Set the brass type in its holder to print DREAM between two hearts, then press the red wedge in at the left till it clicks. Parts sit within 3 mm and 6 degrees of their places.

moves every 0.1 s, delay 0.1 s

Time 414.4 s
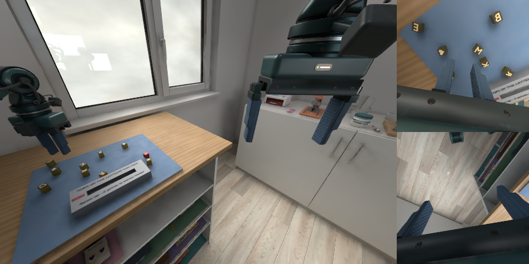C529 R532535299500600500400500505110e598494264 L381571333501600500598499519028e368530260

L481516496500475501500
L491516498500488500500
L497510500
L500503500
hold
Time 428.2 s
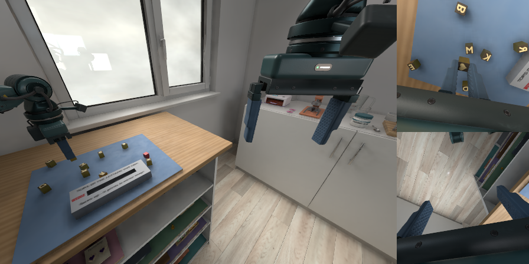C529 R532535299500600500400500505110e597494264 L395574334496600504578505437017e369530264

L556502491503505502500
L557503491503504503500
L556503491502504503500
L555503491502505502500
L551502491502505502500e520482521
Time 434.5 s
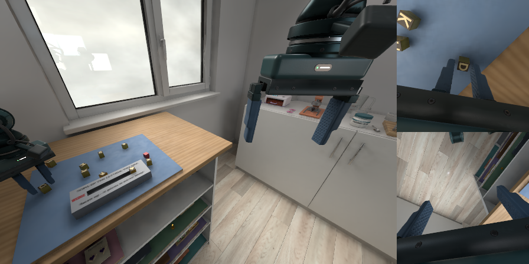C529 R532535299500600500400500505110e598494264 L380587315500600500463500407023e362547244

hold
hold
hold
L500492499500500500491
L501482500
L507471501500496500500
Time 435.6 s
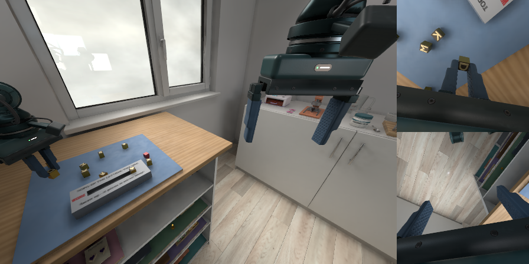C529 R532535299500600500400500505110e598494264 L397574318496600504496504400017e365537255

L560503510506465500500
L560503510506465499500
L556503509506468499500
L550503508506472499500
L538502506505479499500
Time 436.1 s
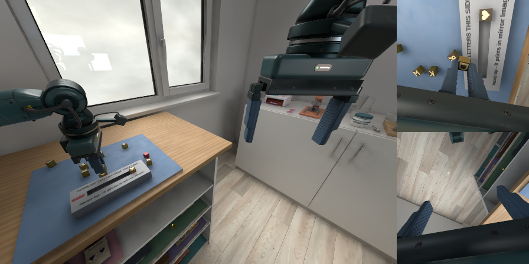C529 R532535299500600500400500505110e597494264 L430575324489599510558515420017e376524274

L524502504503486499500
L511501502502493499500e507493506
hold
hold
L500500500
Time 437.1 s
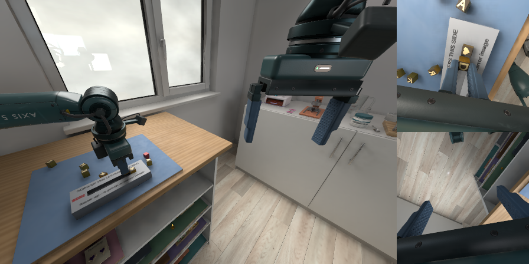C529 R532535299500600500400500505110e598494264 L437579325488599512568517429017e381522279

L501504498
L502502498500500499500
L501503499497500497500
L501504499494500494500
L501505500491500492500
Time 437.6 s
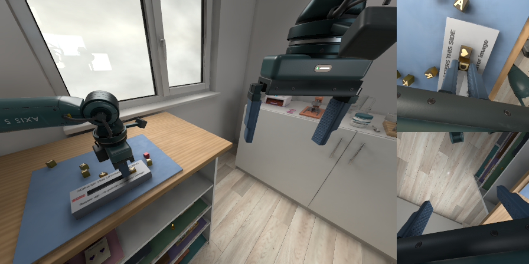C529 R533535299500600500400500505110e598494264 L437581325493599508569510429017e380524278

L501505502490501492500
L501505502493501494500
L501504502
hold
hold
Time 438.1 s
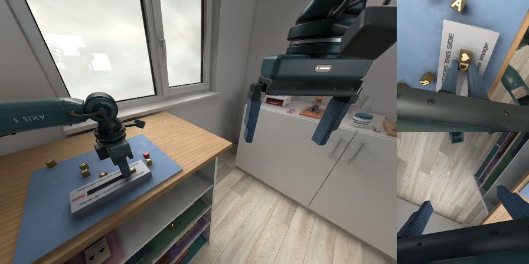C529 R532535299500600500400500505110e598494264 L438583326500600500569500428017e379526279

hold
L501501501500500500511
hold
hold
hold
hold
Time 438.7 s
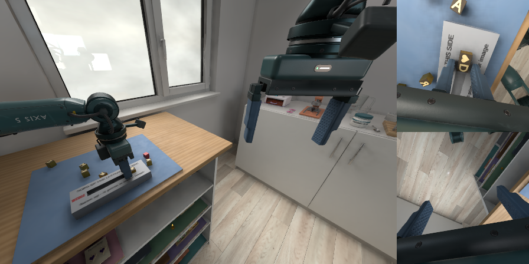C529 R532535299500600500400500505110e598494264 L438583326500600499569500428028e380526280

hold
L500492499
L499485500500502500497
L496482501500512500500
L492484501500525500500e498496495
L488491502500537500500e495500493
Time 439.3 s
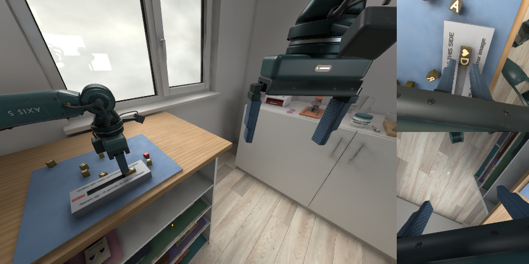C529 R532535299500600500400500505110e598494264 L436577326500600500554499416025e379524278

L486500502500545501500
L486504502500548501500
L486504502500549500500
L486504503500550500500
L485505503500550501500e494507494
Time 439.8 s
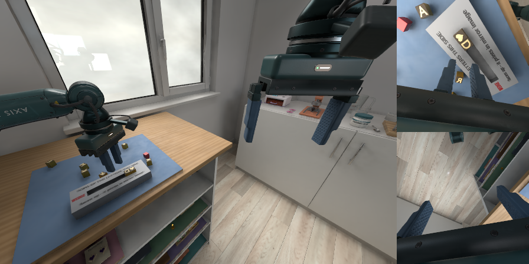C529 R532535299500600500400500505110e598494264 L429578327500600500470500405025e375529275

L485504503500549501500e494505493
L486503503500549500500e495505494
L486504502500550500500e495506494
L486504502500549501500e495506494
L487503502500545501500e496505495
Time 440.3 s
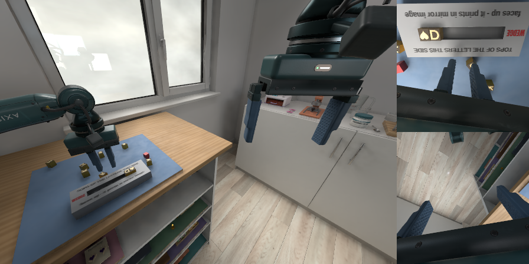C529 R532535299500600500400500505110e598494264 L421580328500600500406500466025e373532272

L489503502500540500500e497504496
L491502502500530500500
L494502501500519500500
L497501500500509501500
hold
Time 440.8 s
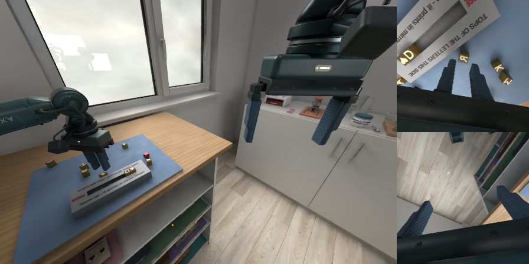C529 R532535299500600500400500505110e598494264 L417581329500600500401500513025e371534270

hold
L501505501500501500500
L502511501500503500500
L502514501
L501512501
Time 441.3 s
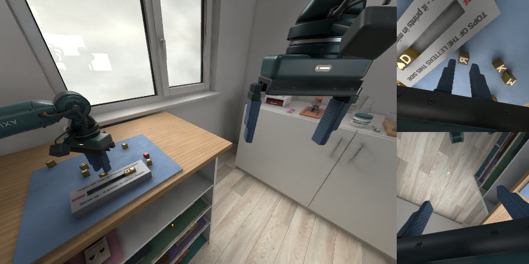C529 R532535299500600500400500505110e598494264 L417585329500600500401500516025e371535271

L500508500
L499505500
hold
L500501500
L500500500500500500484
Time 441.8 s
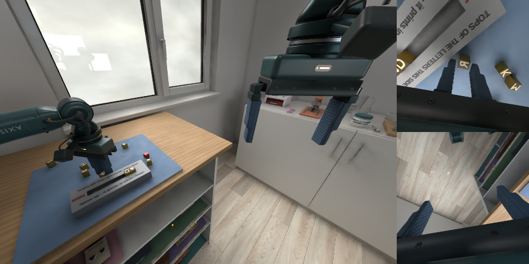C529 R532535299500600500400500505110e598494264 L417587329500600500401500516025e371536271

hold
hold
hold
hold
hold
L500492500
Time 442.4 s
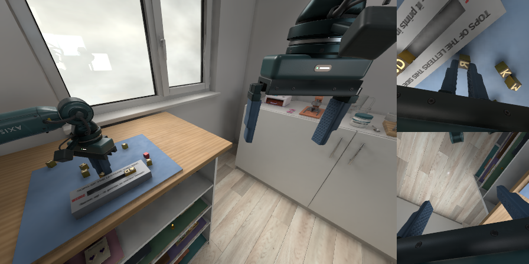C529 R532535299500600500400500505110e598494264 L417587329499600500401499516017e371536271

L501482500500499500500
L502470499501492500500
L504465498501483500500
L507476496502468501500e504488502
L510492495502456501500e503490501
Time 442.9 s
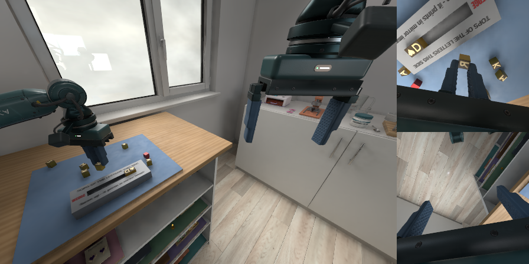C529 R532535299500600500400500505110e598494264 L419574329499600502401499489017e372531271

L511500494503450501500
L511501494504449500500
L512502495505449499500
L512502495505449499500e502494501
L511502494505449499500e503493502
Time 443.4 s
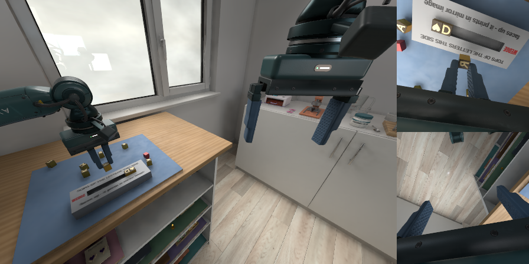C529 R533535299500600500400500505110e598494264 L425575326494600506450502413017e374529272

L511501494506449498500e503494502
L511502494507449497500e503495502
L511502495507449497500e504494503
L510501495507452497500e505494504
L509501495506458497500e504494503
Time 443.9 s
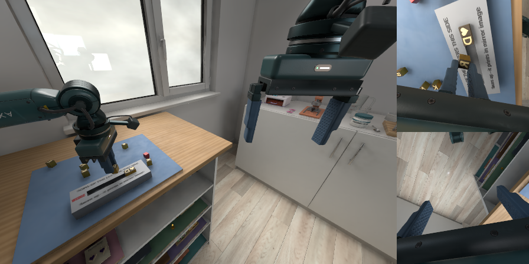C529 R532535299500600500400500505110e597494264 L431575322489599511547515413017e376525274

L507501496505468497500
L504500498503479498500
L502500499501490499500
hold
hold
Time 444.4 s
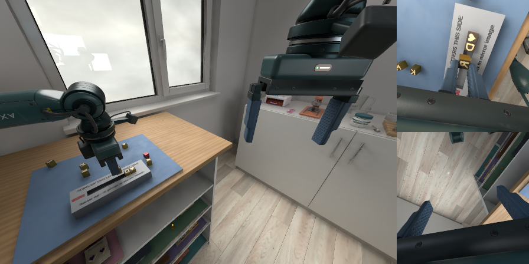C529 R532535299500600500400500505110e598494264 L433576322489599512568516428017e377524274

L500500500500500500500
L500501500
L502505500
L503510499
L502510499
L501508499
L502505499
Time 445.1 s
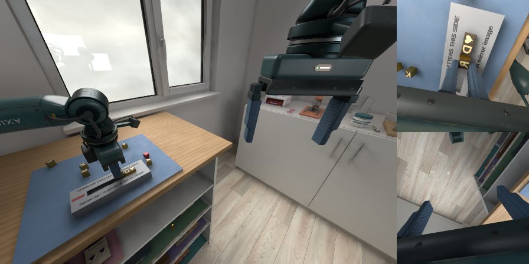C529 R532535299500600500400500505110e598494264 L434579321488599512568516429017e377525275

L502502498
L501502499498500497500
L501504499494500494500
L500505501491500492500
L500505502491500492500
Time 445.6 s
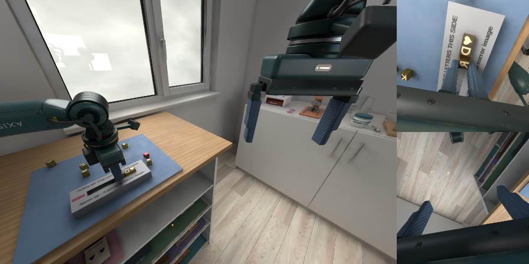C529 R533535299500600500400500505110e598494264 L434581321493600507569510428017e376527275

L501505502494500494500
L501504502
hold
hold
L500501501500500500511
